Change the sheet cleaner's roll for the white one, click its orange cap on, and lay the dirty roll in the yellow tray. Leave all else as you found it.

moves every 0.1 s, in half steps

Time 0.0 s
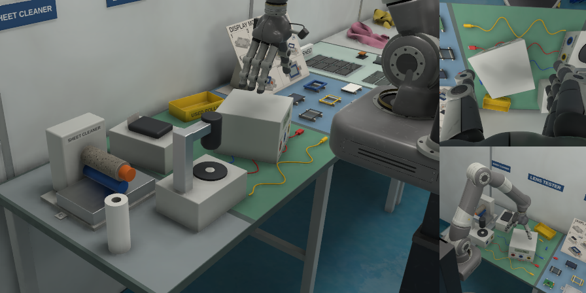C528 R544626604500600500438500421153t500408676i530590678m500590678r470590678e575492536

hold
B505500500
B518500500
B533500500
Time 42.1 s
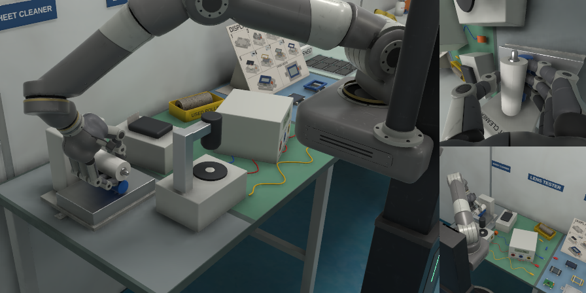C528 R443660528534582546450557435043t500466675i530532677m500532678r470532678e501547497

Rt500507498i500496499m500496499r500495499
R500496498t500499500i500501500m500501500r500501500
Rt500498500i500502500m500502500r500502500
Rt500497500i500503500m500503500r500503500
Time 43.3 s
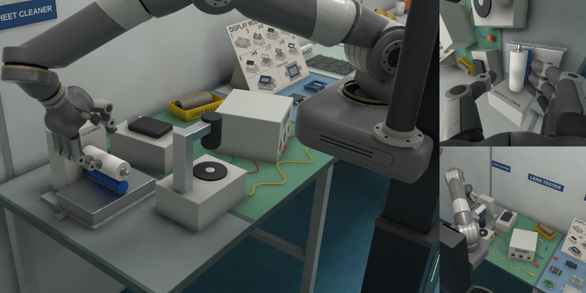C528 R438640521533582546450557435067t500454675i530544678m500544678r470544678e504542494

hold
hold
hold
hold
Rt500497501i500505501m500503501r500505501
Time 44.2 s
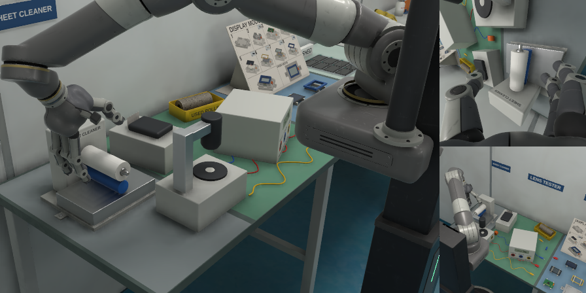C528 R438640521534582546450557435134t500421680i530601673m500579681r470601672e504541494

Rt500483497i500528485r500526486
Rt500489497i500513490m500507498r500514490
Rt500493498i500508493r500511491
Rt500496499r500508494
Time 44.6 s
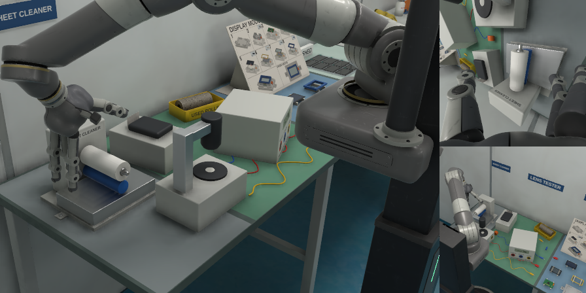C528 R438640521534582546450557435153t500407676i530623659m500590678r470622659e504541494

R508494503502506502500t500502501i500503498m500496502r500504497
R527486507504518503500t500512505i500496503m500481506r500496504
R546476512505532507500t500505499i500499500m500496499r500499500
R561466517507544511500t500502498i500501499r500501499
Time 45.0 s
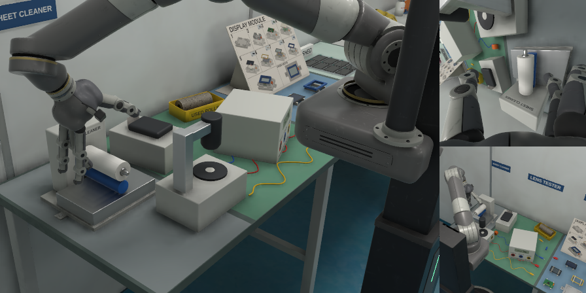C528 R445637523538582543437557448142t500415679i530619662m500580681r470622659e506536495

R567462520508550513500m500506496e532440502
R567466520510552513500t500501498m500501498e533444504
R559470521510552513500t500504499m500496499e528452511
R551476524509552511500t500504500m500498500
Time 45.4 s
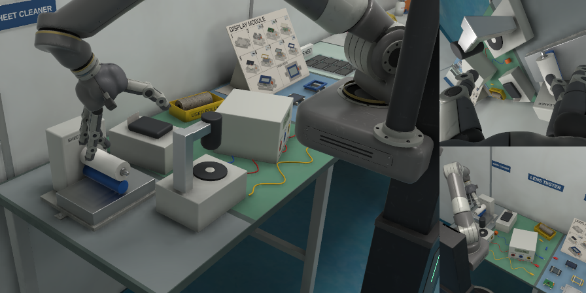C528 R459630527544584532416551481142t500416676i530622659m500581678r470625656e513523496

R542482527507550511500t500510502i500500499m500485503r500496503
R534488530507550511500t500502500i500502498m500496500r500499500
R526494533509552511500t500502500m500496500
R520500532510552513500t500501499
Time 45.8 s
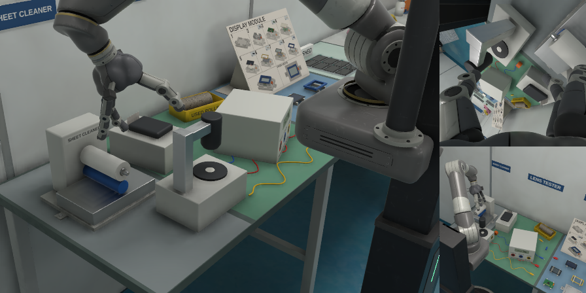C528 R467628534546586520412543520132t500420676i530621660m500575679r470623657e517518500

R516500532510550513500t500502499m500497499
R516502534510550513500t500504499r500501500
R514502534508550513500t500505500m500496500
R514502534508550513500m500497500e507490509
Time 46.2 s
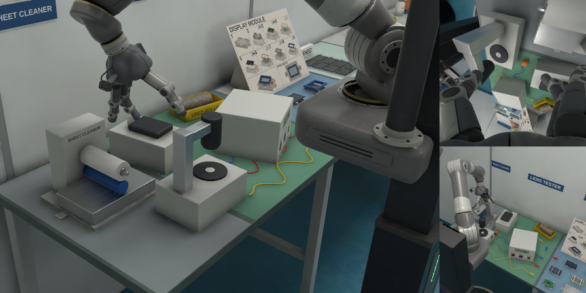C528 R470628541543590509423532556123t500424676i530621660m500571678r470625656e518515504

R516502534510550513500t500504500m500495500
R516502532510550513500
R516506532508550513500t500509500m500495500
R518512532510550513500t500503500m500496500
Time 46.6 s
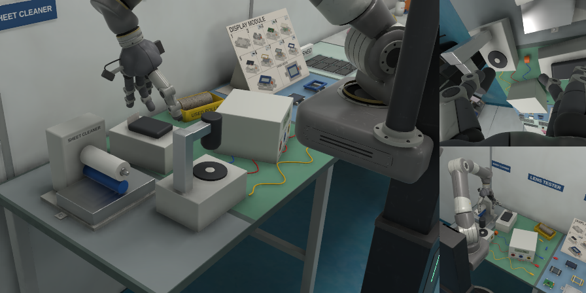C528 R473630548536593499449520584113t500430676i530621660m500566678r470625657e520512506

R520516532510550513500t500508500m500495500
R520522530510550515500t500502501m500492501r500499501
R522530530510550515500t500511501i500499500m500480500r500496504
R522536528510550513500t500502500i500503497m500496500r500500499
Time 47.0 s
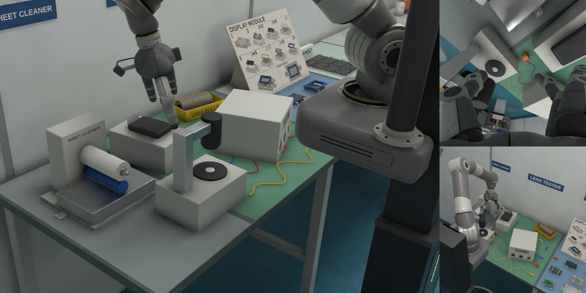C528 R478636555525597495484510598093t500436677i530619662m500552679r470623659e522510507

R524542527510550513500t500508499m500499499r500501499
R525548525510550515500t500507499i500505496m500492499r500499500e495508493
R525552525510550515500t500500499i500505495m500499500r500501499
R525558523510550515500t500502500
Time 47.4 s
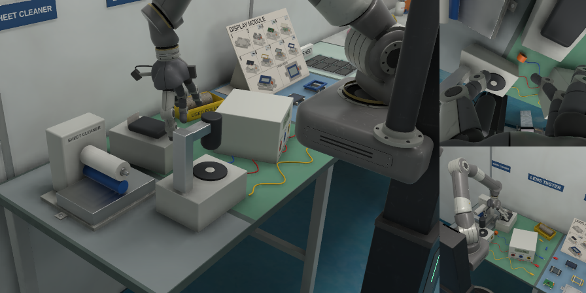C528 R483647560512599494523503597086t500441676i530622659m500550678r470623658e520512506

R527560523510550513500t500504500i500503497m500501500
R527560525510550513500
R525564521510544513500m500496500
R520572516509532509500t500505500
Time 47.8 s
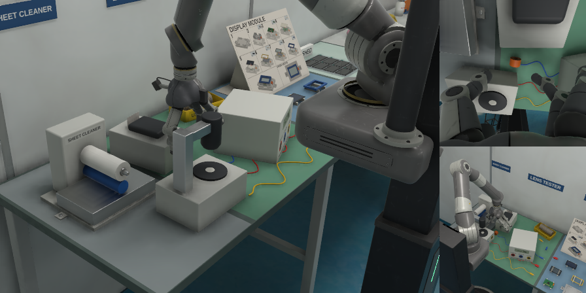C528 R488662565502600498556500583082t500444676i530625657m500549678r470624657e516517508

R511566509505520505500t500505500m500495500
R504552503502508504500t500505500m500496500
R502534500t500505500
Rt500505500
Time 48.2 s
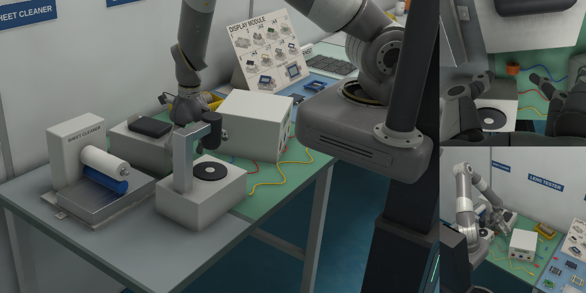C528 R489672566500600500561500580073t500450676i530625657m500545678r470624657e511523511

Rt500505500i500498502m500492499r500499501
Rt500512498i500493506m500480496r500495504
R500500500t500501500i500501500m500501500r500501500
Rt500499500i500502498
